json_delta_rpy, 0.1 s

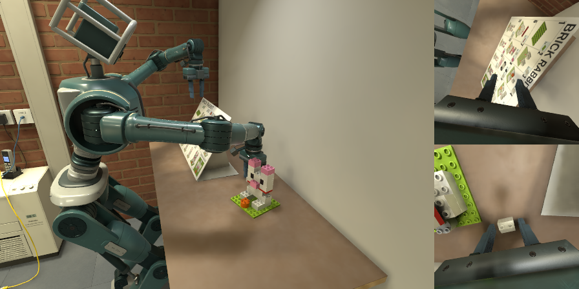R 555 -146 781, 0 1 -100, -29 96 1, 48. L 406 162 1076, 0 0 -100, 96 28 0, 40. Base. Camera 163 -903 1287, 28 88 -39, 95 -31 0

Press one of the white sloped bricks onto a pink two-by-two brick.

{"right": {"position": {"x": 0.1, "y": 0.0, "z": -1.1}, "grip": 0.18}}
